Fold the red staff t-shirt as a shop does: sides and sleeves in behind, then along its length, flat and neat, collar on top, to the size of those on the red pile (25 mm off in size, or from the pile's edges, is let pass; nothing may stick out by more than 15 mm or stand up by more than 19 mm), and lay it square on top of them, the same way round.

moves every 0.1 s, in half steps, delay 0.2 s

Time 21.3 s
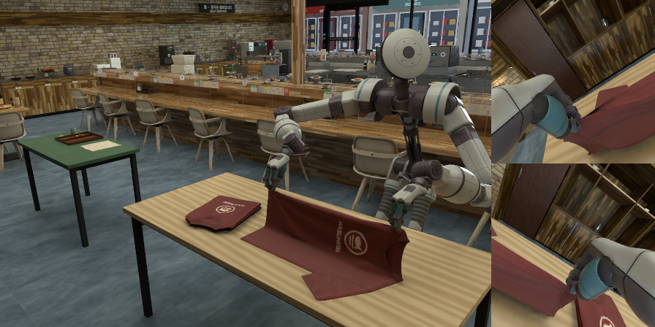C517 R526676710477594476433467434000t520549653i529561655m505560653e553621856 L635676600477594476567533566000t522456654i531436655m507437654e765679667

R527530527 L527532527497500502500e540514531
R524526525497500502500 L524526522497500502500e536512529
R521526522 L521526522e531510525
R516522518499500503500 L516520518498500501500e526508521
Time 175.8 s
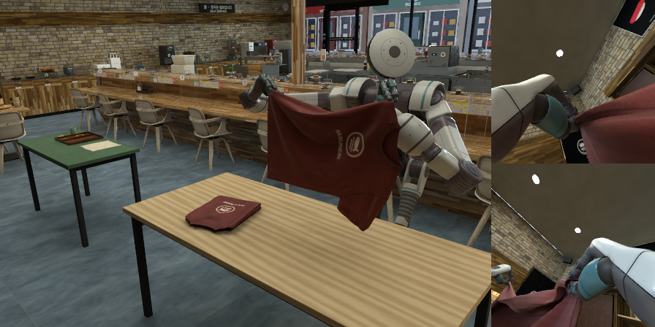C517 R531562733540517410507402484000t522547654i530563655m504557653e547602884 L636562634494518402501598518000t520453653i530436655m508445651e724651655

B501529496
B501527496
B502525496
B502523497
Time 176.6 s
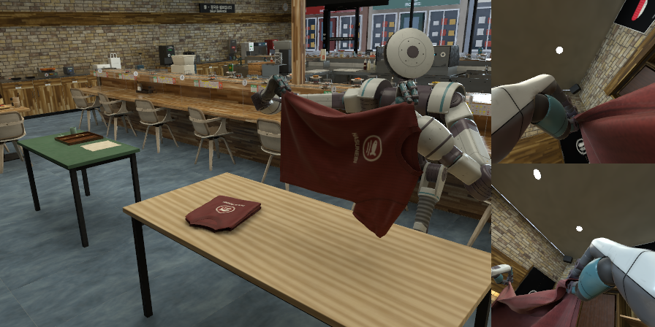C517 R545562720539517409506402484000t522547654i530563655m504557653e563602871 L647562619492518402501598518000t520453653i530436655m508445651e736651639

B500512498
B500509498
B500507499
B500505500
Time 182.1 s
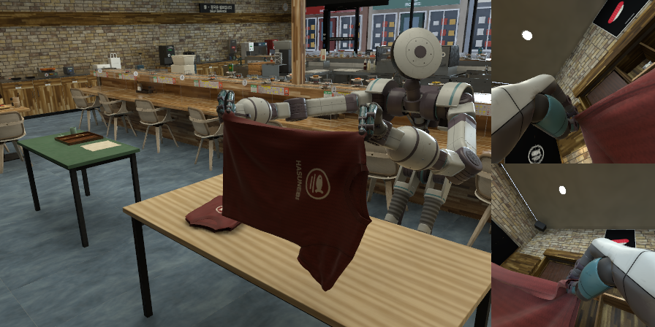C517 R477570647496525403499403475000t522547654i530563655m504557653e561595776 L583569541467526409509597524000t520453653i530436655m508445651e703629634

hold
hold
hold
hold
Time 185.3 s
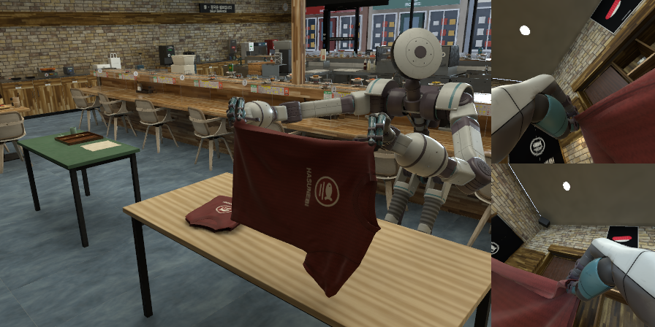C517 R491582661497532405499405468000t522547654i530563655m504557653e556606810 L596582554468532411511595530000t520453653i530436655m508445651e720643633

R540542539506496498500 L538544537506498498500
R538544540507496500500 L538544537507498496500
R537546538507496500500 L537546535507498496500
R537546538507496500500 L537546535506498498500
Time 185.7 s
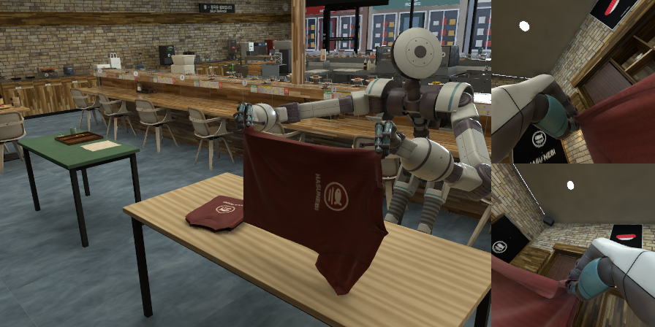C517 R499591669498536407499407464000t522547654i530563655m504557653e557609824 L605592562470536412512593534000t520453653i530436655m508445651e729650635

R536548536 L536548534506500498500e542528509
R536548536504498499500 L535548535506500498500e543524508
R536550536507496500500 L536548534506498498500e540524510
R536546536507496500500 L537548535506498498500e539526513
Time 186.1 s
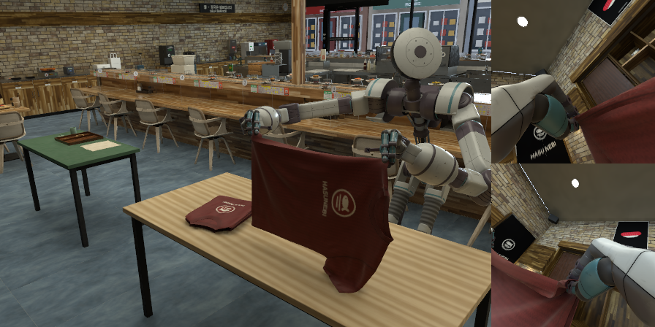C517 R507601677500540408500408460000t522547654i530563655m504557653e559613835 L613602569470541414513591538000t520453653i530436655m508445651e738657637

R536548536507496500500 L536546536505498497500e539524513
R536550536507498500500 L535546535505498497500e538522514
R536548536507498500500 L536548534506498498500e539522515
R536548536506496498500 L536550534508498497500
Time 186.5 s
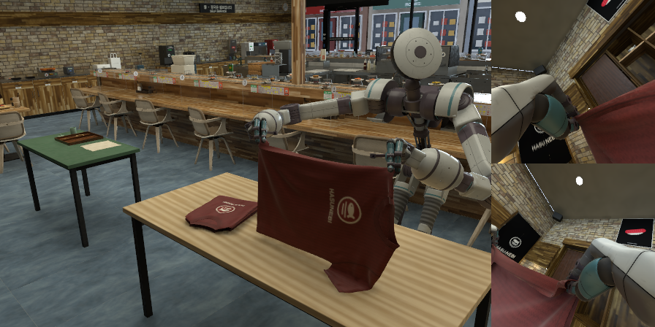C517 R514612685502544410501410456000t522547654i530563655m504557653e562614846 L620612577472544415514590542000t520453653i530436655m508445651e747662640

R536548536504496499500 L536548534
R536548536506498501500 L535546535506500498500
R536550536507498500500 L536548536506500498500
R536546536506498501500 L537546535505498497500e540514514
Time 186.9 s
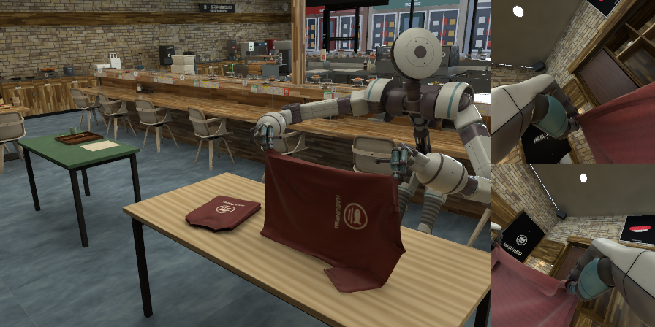C517 R523624693503548413502412452000t522547654i530563655m504557653e565616855 L629624586472549417515587546000t520453653i530436655m508445651e755667644

R537546535504498499500 L536548534505498497500e540512514
R536548536507498500500 L535548535506498498500e540514517
R535550535507496500500 L535548535506498498500
R536548536 L536548534505498497500
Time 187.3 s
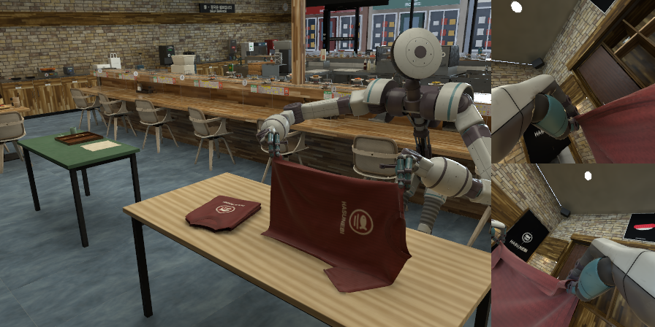C517 R530633700504551414502414449000t522547654i530563655m504557653e569616863 L636633592474552418516586549000t520453653i530436655m508445651e765670647

R537548535504498499500e515490533 L535548535505500497500
R536548536507498500500e514486532 L535548535506500498500
R535546535507498500500 L536548534506498498500
R536550536507498500500 L536548534506498498500e540506522
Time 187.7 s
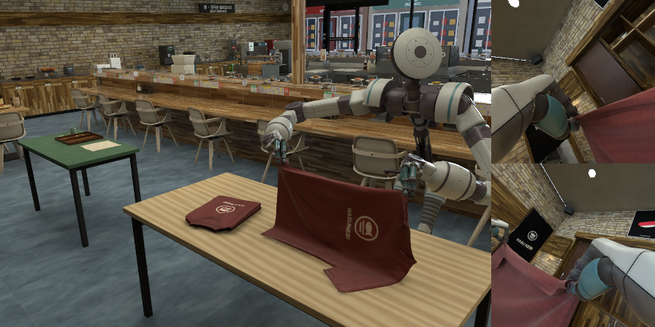C517 R539645709505555417503417445000t521547654i530563655m504557653e572615870 L644645601474555421517583553000t520453653i530436655m508445651e774673652

R536550536506498501500 L535548535506498498500e542504520
R535548535506498501500 L535546535505498497500e539504520
R532546531506498498500t505538482 L532546531505500497500e536508519
R527538527504498499500 L529536526504500499500e533506517
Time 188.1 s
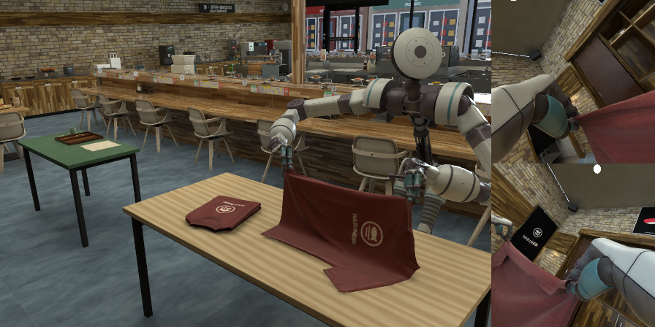C517 R545654716505558419504419442000t521547654i530563655m504557653e575614876 L651654607476558422517581556000t520453653i530436655m508445651e782675657

R522532524504498499500 L523532521504498499500e524504515
R519524519 L518524517
R514520515503498501500 L513520513503500498500
R509516511 L511514510
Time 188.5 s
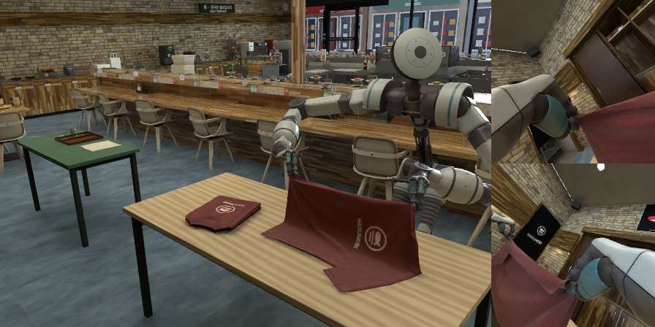C517 R551662721506560421504420440000t521547653i530563655m504557653e577613880 L657662613476561424518580558000t520453653i530436655m508445651e788676660

R503506505 L506506506
R501502502
hold
L499500498
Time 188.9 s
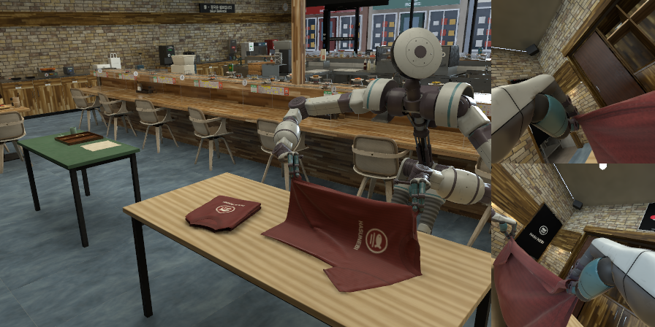C517 R553664723507561421505421439000t521547653i530563655m504557653e578613880 L658664615477562425518579559000t520453653i530436655m508445651e790676661

hold
hold
hold
hold
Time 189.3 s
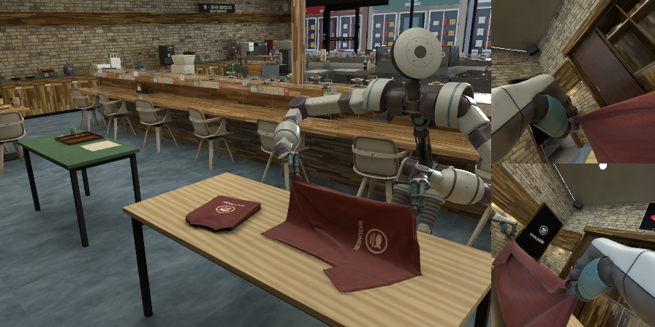C517 R553665723507561421505421439000t521547653i530563655m504557653e578613880 L658664615477562425518579559000t520453653i530436655m508445651e790676661

hold
hold
hold
hold
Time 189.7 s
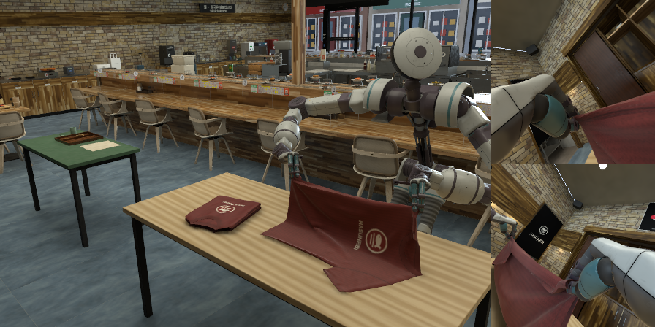C517 R553665723507561421505421439000t521547653i530563655m504557653e578613880 L658664615477562425518579559000t520453653i530436655m508445651e790676661

hold
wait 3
L499500498
R498500497 L498500497 B498500500
R494500494 L496500493 B496500500
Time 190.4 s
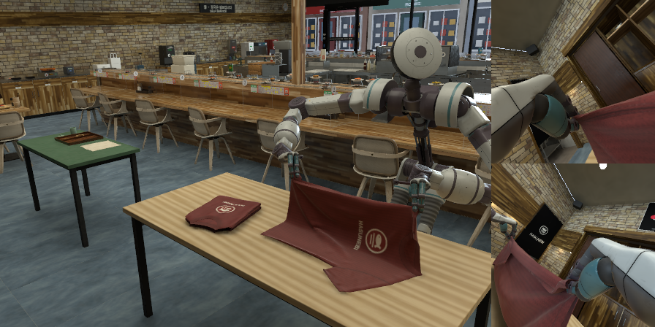C517 R553665723507561421505421439000t521547653i530563655m504557653e578613880 L658664615477562425518579559000t520453653i530436655m508445651e790676661

R490498492 L493500493 B493500500
R489498490 L489498490 B492500500
R488500489 L488498489 B490500500
R486500485 L486500485 B489500500
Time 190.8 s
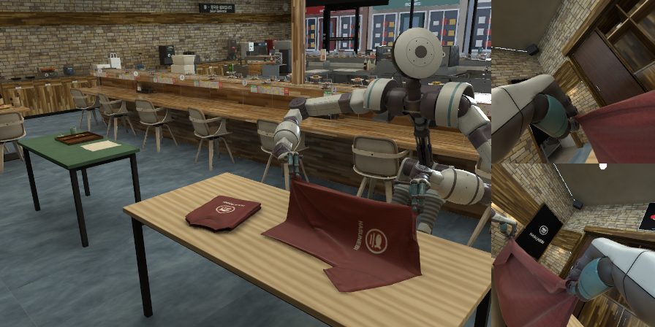C517 R553664723507561421505421439000t521547653i530563655m504557653e579614880 L658664615477562425518579559000t520453653i530436655m508445651e790676662

R484500482 L484502482 B488500500
R481498481 L481500481e482500490 B487500500
R478500481 L480498480e481498489 B486500500
R480500480 L480498480e480500491 B484500500
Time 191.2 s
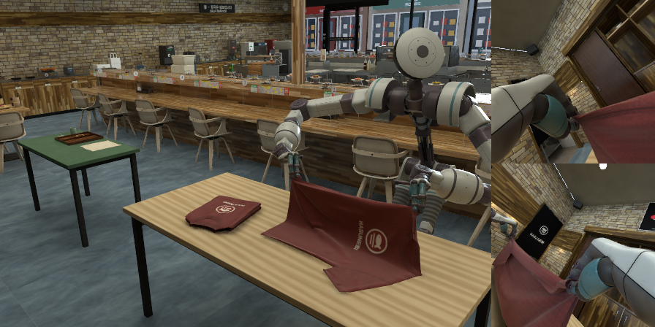C517 R553665723507561421505421439000t521547653i530563655m504557653e580616880 L658664615477562425519579559000t520453653i530436655m508445651e790677665

R480498480 L479498478e480502494 B484500500
R480500480 L479500478e480502494 B484500500
R476498478 L479500478e478502493 B483500500
R475500476 L478500476e478500493 B483500500
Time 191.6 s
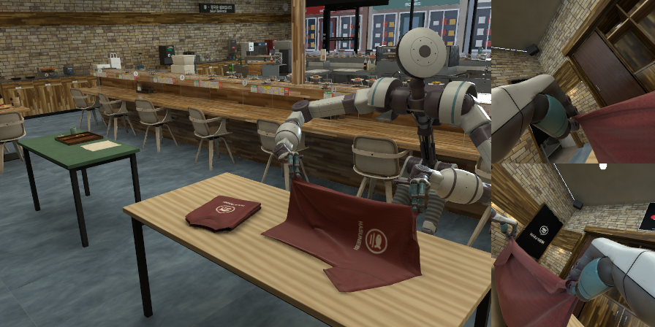C517 R553665723507561421505421439000t521547653i530563655m504557653e583619881 L658664615477562425518579559000t520453653i530436655m508445651e790677668

R479500478 L479500478e480500494 B484500500
R478498481 L479498478e480500494 B485500500
R480502480 L480500480e480500494 B485500500
R480500480 L480500480e482500495 B485500500
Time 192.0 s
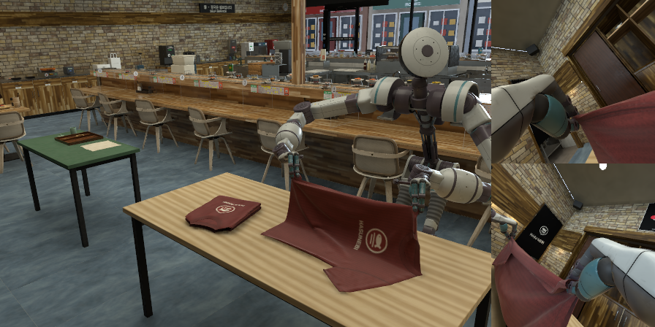C517 R553665723507561421505421439000t521547653i530563655m504557653e586621880 L658664615477562425518579559000t520453653i530436655m508445651e790677672

R482498483 L484500482e482500495 B487500500
R485498484 L485500484e485500495 B488500500
R486500485 L486500485e486500497 B489500500
R485502488 L487500487e489498498 B491500500
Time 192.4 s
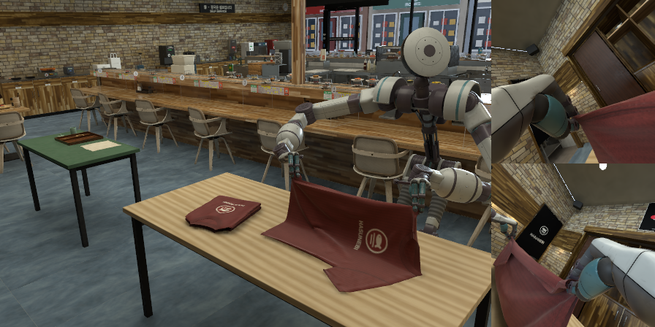C517 R553664723507561421505421439000t521547653i530563655m504557653e588622880 L659664615477562425518579559000t520453653i530436655m508445651e790678675

R490502492 L492500491e491498497 B493500500
R491500494 L493500493 B495500500
R494500494 L494502494 B496500500
hold
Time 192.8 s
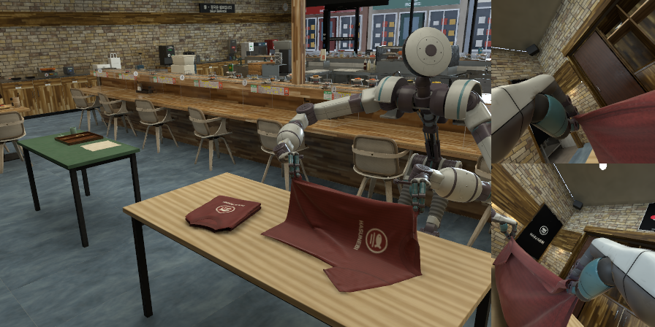C517 R554665724507561421505421439000t521547653i530563655m504557653e589623880 L659664615477562425519579559000t520453653i530436655m508445651e791677676

hold
hold
hold
R500500500
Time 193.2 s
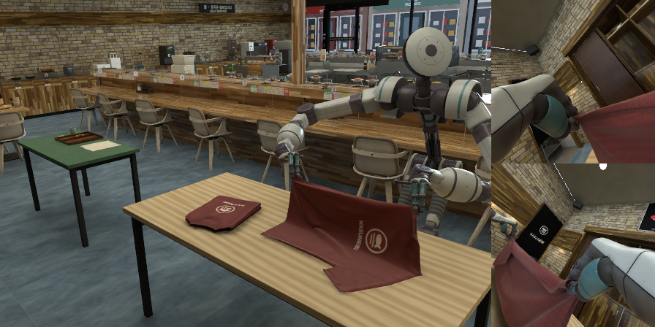C517 R553664723507561421505421439000t521547653i530563655m504557653e590623880 L659664615477562425519579559000t520453653i530436655m508445651e791677677

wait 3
R506504506 L506504506
R513510513 L513510513
R520516523503500501500 L520516520502502499500
R527522530 L526520526504502499500
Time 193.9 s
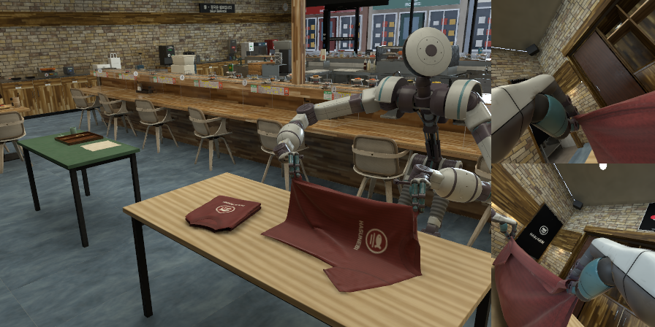C517 R554665724507561421505421439000t521547653i530563655m504557653e590623881 L660665616477562425519579559000t520453653i530436655m508445651e792678677

R534528538506498501500 L534528530504502499500e541498512
R539534541506498501500 L538534537503502498500e549496513
R547538546506498501500 L544540543505504497500e556498516
R551546553507498500500 L549546547506504498500e561498520
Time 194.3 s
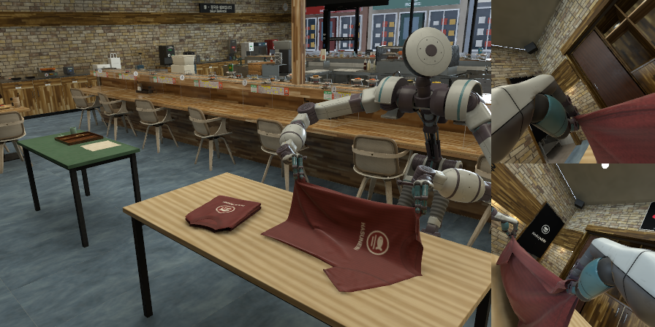C517 R560670731507563423506423437000t521547653i530563655m504557653e593622888 L666670622476564427520577560000t520453653i530436655m508445651e800678680

R551546553507498500500 L549548547506504498500e560496523
R550546551507498500500 L548548545506504498500e557492522
R549552549507498500500 L546552544508504497500e555490522
R547550546507496500500 L543552541508504497500e552488521
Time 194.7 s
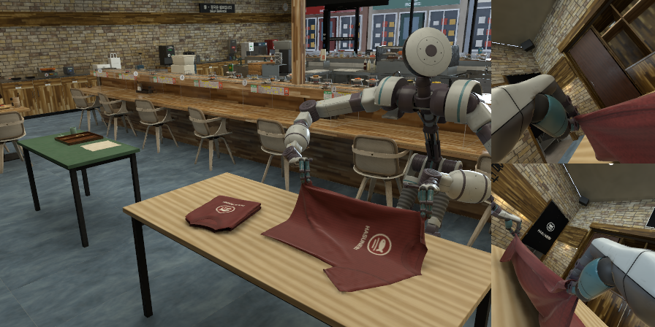C517 R571680742507567426507426434000t521547653i530563655m504557653e597620896 L676680632474567430523575563000t520453653i530436655m508445651e813677685

R543548544507496500500 L542550539507504496500e548488519
R544550543510498501500 L544552538507504496500e547488517
R543552541510498501500 L541550538508504497500e543486515
R542550542508498502500 L540550536509502496500e540484514
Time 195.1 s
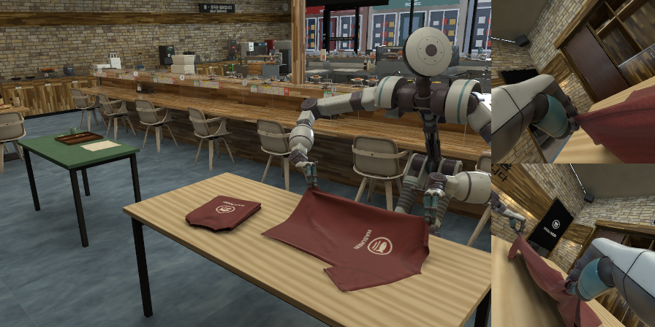C517 R582692752508571430508430429000t521548653i530563655m504557653e600618902 L686692642473571435527570566000t520453653i530436655m508445651e824674689

R540552539508498502500 L537552535509504496500
R538550537510498501500 L535552532507504496500
R535546532509496499500 L532546527507504496500
R527540527507498500500 L527540523508502497500
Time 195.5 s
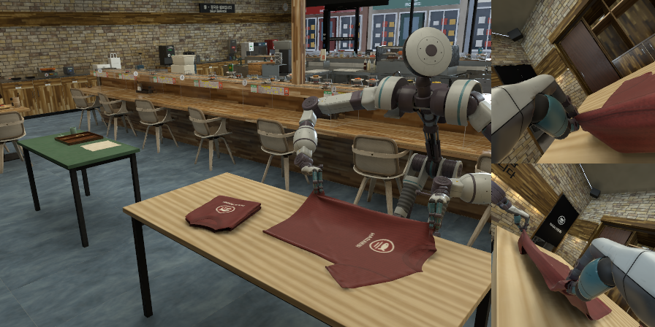C517 R590702760508575434510434426000t521548653i530563655m504557653e603617905 L693702649473575439530566568000t520453653i530436655m508445651e833671692

R521534522506498501500 L522534519506502498500e519488504
R518530517506498501500 L517528515503502498500
R513522513 L514520510503502498500
R509516511 L510516508
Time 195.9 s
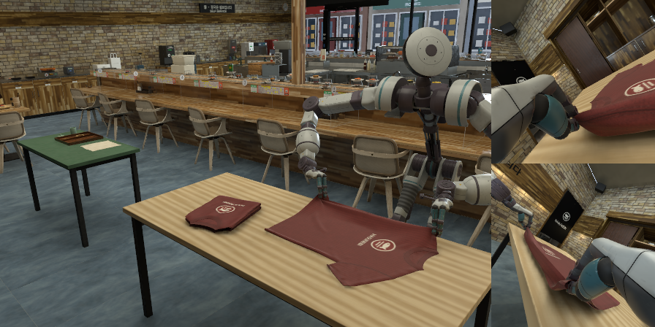C517 R596711766509578438511437423000t521548653i530563655m504557653e603618906 L698710654473578443533563570000t520453653i530436655m508445651e837669694

R504508507503500501500 L505508504
R501502502
hold
hold
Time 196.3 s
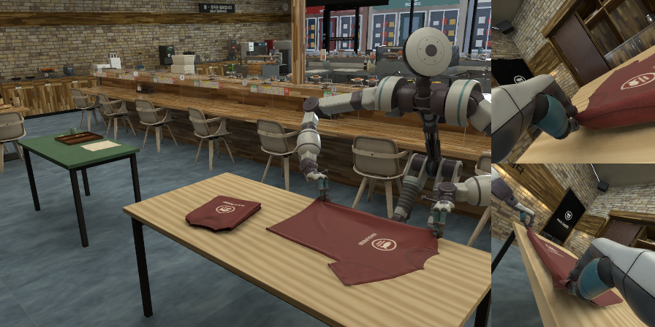C517 R597714767509579439512439422000t521548653i530563655m504557653e604618906 L700713655473578444534562571000t520453653i530436655m508445651e838668695

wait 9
Lt506465485
Rt503528488i499482492m502498498 Lt504474490i498519492m499498500
Rt501502497i500505499m501517502 Lt503498497i499496499m499482504
Rt499479500i498525500m500527502 Lt502519501i501476500m499464506
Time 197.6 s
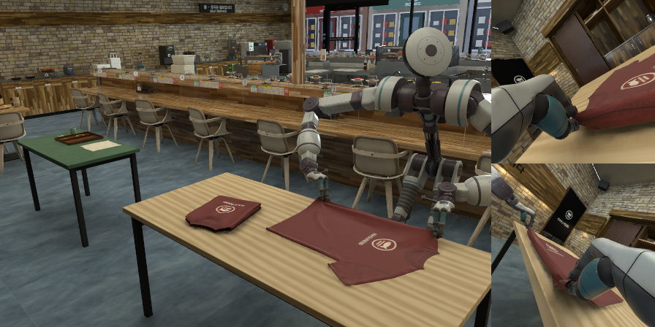C517 R597713767509579439512439422000t523548653i533563655m505558653e604618906 L700713655474579444534562571000t519453653i529436655m508445650e838668695

Rt499472501i494530500m501528501 Lt502527502i502475500m499468505
Rt500474501i498524499 Lt501525501i501476498m499478500
Rt500489500i498511499m501511500 Lt500510499m499490498
Rt500498500i499503500 Lt500502499i500497499m500495499
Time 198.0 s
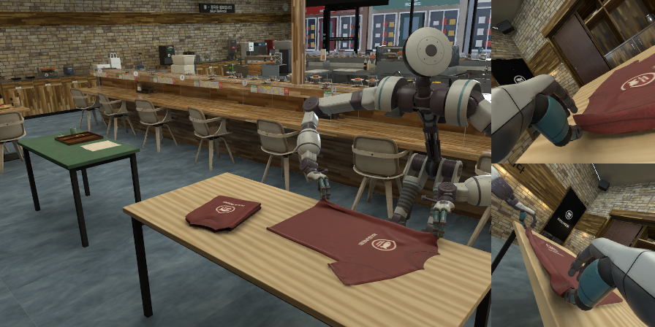C517 R597713767509579439512439422044t521525653i531590655m506588655e604618906 L700713655474579444534562571046t521476654i530409655m506411655e838668695

Lt500499500m500499500
Li500502501m500501501
hold
hold
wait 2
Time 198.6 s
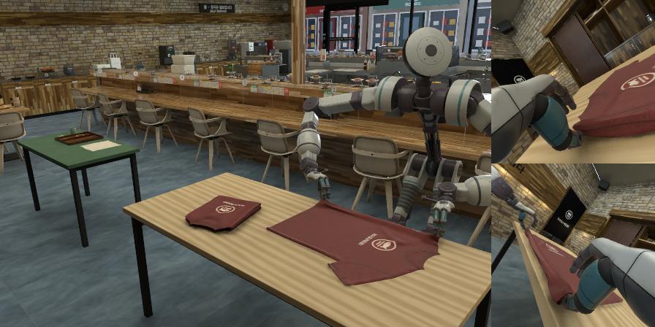C517 R597713767509579439512439422051t521522653i530594655m506593655e604618906 L700713655474579444534562571051t521478653i530407655m506407655e838668695

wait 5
Re508512505
hold
Re510514508
hold
Re512518507
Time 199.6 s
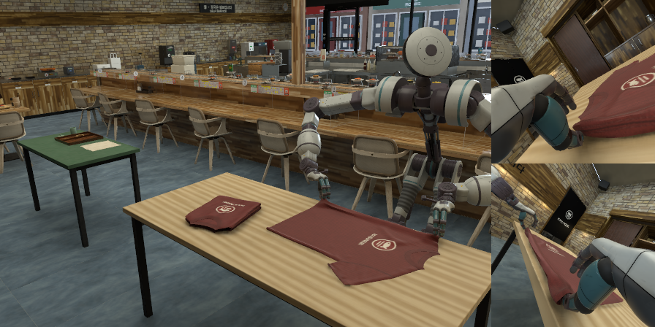C517 R597713767509579439512439422051t521522653i530593655m506594655e605620908 L700713655474579444534562571051t521478653i530407655m506407655e838668695

L500500500
Re512516507
hold
Re512516507
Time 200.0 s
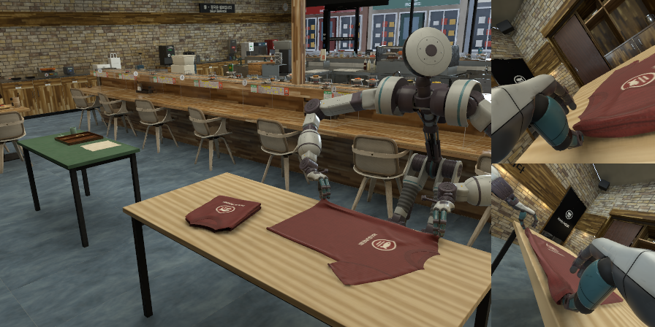C517 R597713767509579439512439422051t521522653i530593655m506594655e607622909 L700713655474579444534562571051t521478653i530407655m506407655e838668695

Re513516508
Re513516508
Re513520506
hold
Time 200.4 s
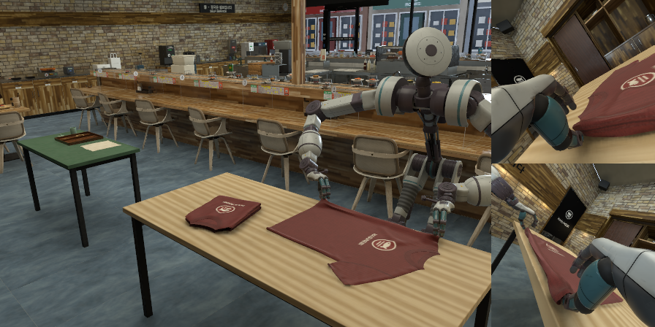C517 R597713767509579439512439422051t521522653i530593655m506594655e610625911 L700713655474579444534562571051t521478653i530407655m506407655e838668695

Re513518506
Re514520507
R499500503e514518507 L501500502
R499498510e511504510 L504498509
